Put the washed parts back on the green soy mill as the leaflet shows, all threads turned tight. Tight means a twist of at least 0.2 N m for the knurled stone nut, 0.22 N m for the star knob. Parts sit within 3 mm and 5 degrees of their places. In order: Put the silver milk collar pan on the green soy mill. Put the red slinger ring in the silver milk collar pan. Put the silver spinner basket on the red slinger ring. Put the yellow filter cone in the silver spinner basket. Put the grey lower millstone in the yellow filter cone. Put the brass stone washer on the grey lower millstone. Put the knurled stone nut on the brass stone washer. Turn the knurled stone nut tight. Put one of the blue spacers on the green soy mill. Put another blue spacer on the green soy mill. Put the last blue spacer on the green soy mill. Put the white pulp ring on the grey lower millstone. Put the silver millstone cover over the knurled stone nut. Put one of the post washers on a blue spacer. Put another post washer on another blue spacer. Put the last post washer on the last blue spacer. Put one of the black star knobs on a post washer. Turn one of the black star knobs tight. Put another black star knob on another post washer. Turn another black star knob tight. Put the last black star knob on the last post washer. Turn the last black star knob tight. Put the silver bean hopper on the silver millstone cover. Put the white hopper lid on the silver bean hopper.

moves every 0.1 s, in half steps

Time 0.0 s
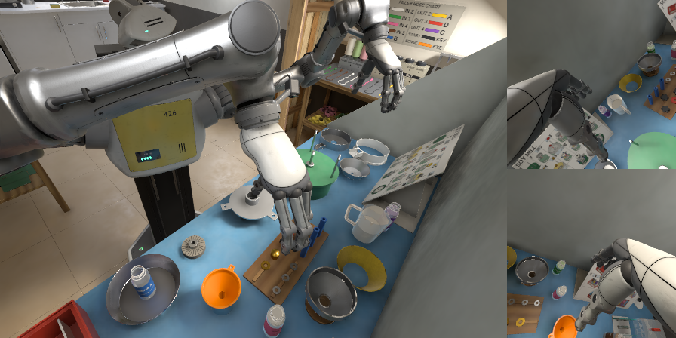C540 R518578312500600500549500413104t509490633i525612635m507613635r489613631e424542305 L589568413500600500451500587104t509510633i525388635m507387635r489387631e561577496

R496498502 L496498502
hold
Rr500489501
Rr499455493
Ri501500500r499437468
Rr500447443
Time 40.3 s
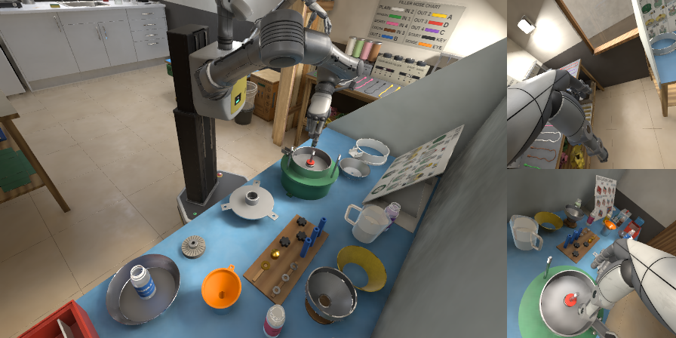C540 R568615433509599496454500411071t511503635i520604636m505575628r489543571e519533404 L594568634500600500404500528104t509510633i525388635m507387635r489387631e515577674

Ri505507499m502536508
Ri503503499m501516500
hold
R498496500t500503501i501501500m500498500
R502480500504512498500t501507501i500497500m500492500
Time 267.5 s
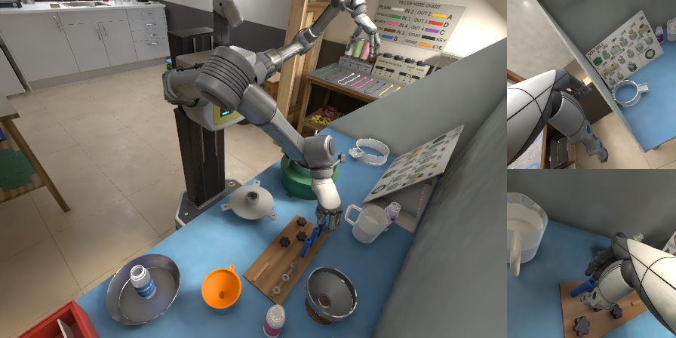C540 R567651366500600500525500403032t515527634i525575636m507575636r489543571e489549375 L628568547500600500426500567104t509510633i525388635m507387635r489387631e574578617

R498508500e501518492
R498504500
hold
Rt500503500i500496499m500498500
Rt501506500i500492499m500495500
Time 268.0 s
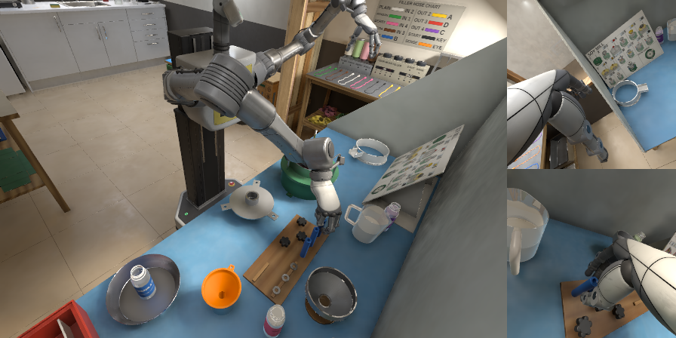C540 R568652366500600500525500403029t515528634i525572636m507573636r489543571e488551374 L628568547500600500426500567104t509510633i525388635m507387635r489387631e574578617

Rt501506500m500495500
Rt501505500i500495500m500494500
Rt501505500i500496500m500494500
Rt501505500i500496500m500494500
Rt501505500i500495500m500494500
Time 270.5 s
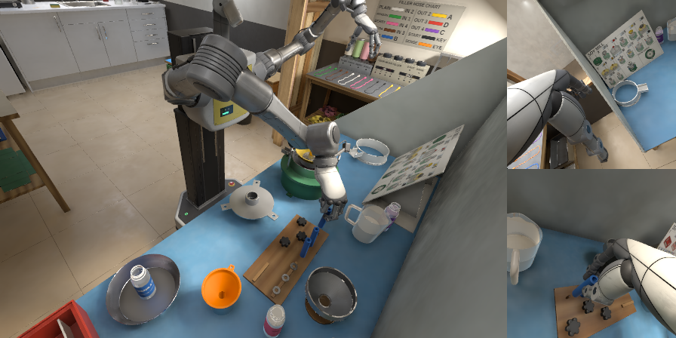C540 R567639366500600500523500403008t517538634i526563635m506562635r489547560e485543376 L628568547500600500426500567104t509510633i525388635m507387635r489387631e574578617

R501450512500512500500t500513496
R505430527498520500500t500513496
R511422543498524500500t500513496e525456545
R518422558500526500500t500513496e536456556
R523426569500528500500t500513496e544462561
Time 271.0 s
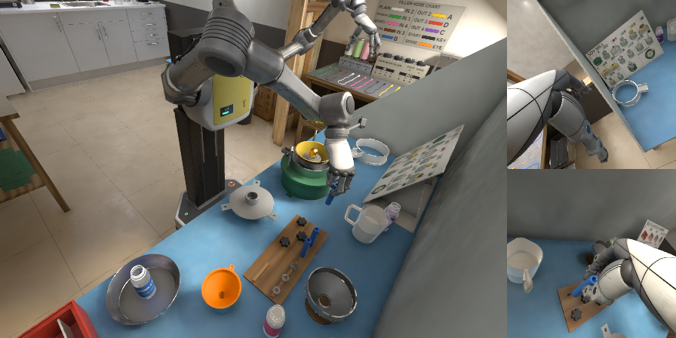C540 R571620377501600499503499400008t517538634i526563635m506562635r489547560e489533385 L628568547500600500426500567104t509510633i525388635m507387635r489387631e574578617

R524432575498528500500t500513496e547468565
R526436579498528500500t500513496e549474570
R525438581500528500500t500513496e550480574
R525438581500528500500t500513496
R525440581500528500500t500513496
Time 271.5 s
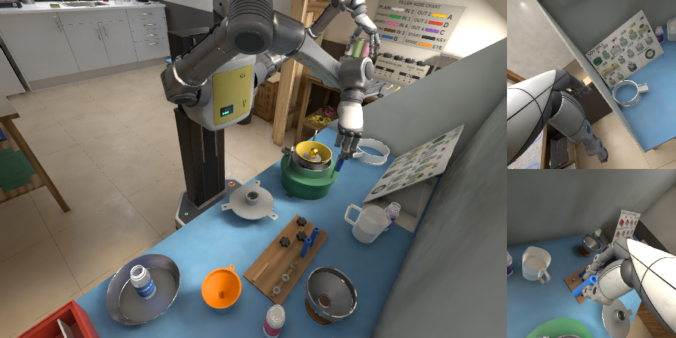C540 R579603398501600498477499403008t517538634i526563635m506562635r489547560e500525403 L628568547500600500426500567104t509510633i525388635m507387635r489387631e574577617

R525444581498528500500t499513496
R526456579498526500500t499513496
R522472573500522502500t499513496
R515500552500518500500t499513496e540516555
R509526531500514500500t499513496e532516544
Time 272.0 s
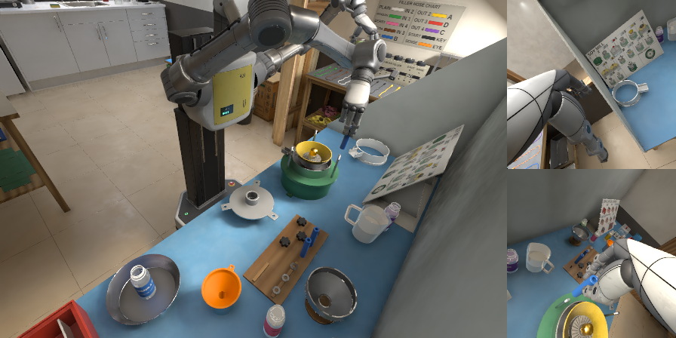C540 R586597417500600497456497410008t517538634i526563635m506562635r489547560e511525421 L628568547500600500426500567104t509510633i525388635m507387635r489387631e574577617

R503534512500508500500t499513496i499492497e523512533
R498528502t499513496e512506519
R494514499t499513496e507504509
Rt499513496i498493498m500495498e504504504
Rt499513496
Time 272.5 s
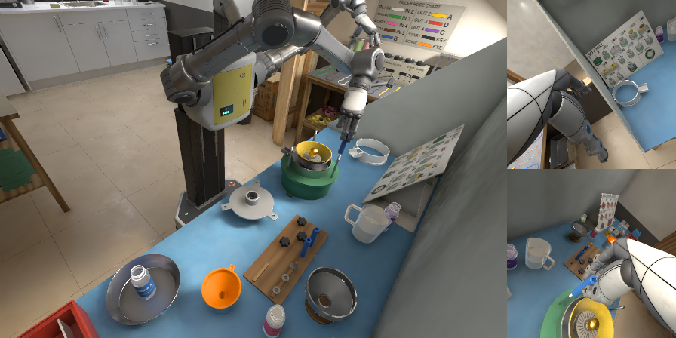C540 R586602417500600497454497411008t516538634i526563635m507562635r489547560e514526425 L628568547500600500426500567104t509510633i525388635m507387635r489387631e574577617

R498498500t499513496
Rt499513496
R496500500500500496500t499513496
R494502499501500494500t499513496
R494504499t499513496
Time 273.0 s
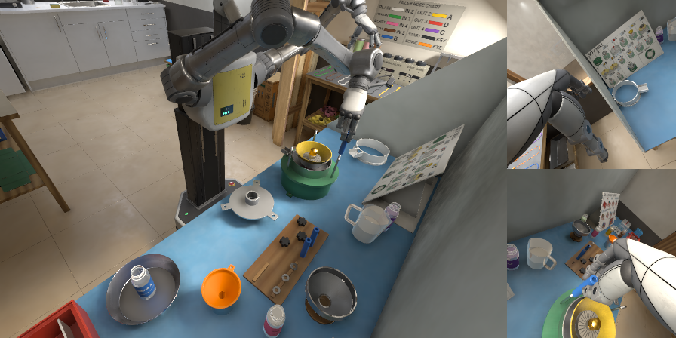C540 R586603417503600497454499411008t517538634i526563636m507562635r489547560e513526425 L628568547500600500426500567104t509510633i525388635m507387635r489387631e574577617

R496506500t498513496
R498506500t498513496
R498506500t498512496
R496506500t498513496
R496504500t498513496
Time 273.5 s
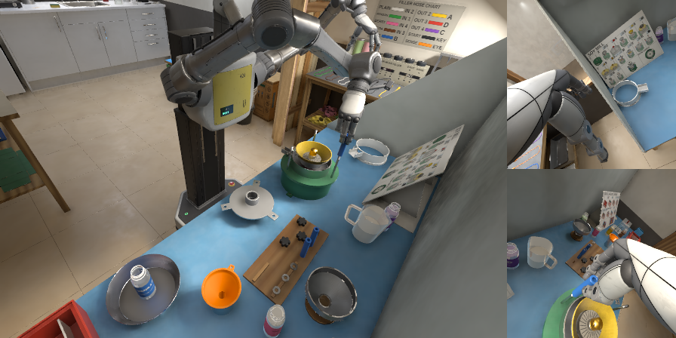C540 R586605417503600497454499411008t517538634i526563635m507562635r489547560e514526424 L628568547500600500426500567104t509510633i525388635m507387635r489387631e574577617

R496504500t498513496
R498504500t498512496
R498502500t498512496
Rt498512496
Rt498513496
Rt498513496
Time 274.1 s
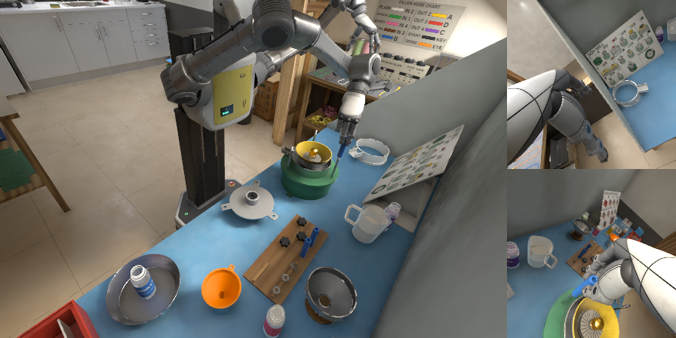C540 R586606417503600497454499411008t516538634i526563635m507562635r489547560e514527424 L628568547500600500426500567104t509510633i525388635m507387635r489387631e574577617

R496498500t498512496i499492497
Rt498512496
R496498500t498512496
R494498499t498513495i498493497
Rt498513495
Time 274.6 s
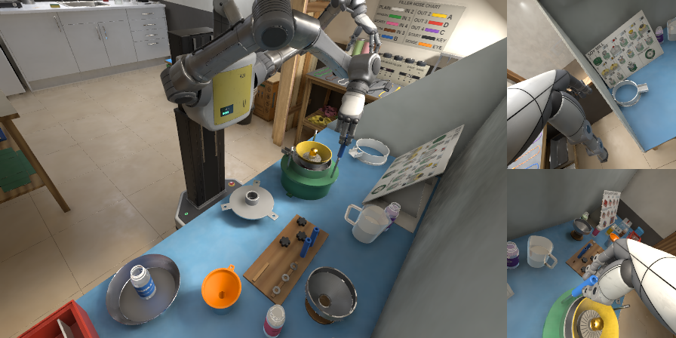C540 R586606417503600497454499411008t517538634i526562635m507562635r489547560e514527424 L628568547500600500426500567104t509510633i525388635m507387635r489387631e574577617

Rt498513496
Rt498512496
Rt497512496
R498502500t497513496
R498506500t497513496
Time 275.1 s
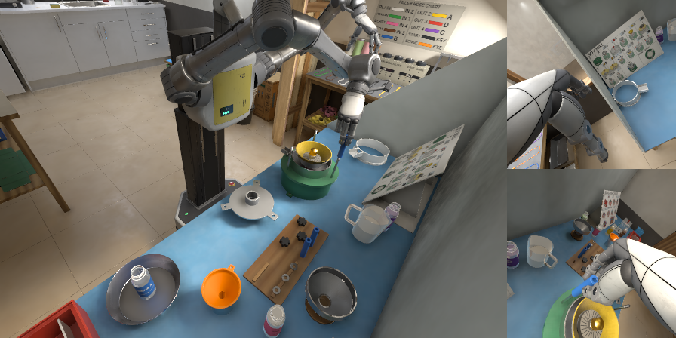C540 R586607417503600497454499411008t516538634i526563635m507562635r489547560e514527424 L628568547500600500426500567104t509510633i525388635m507387635r489387631e574577617

R496512500t497513496
R496518500t497513496
R496528500t497513496
R496540500t497513496
R496550500t497512496
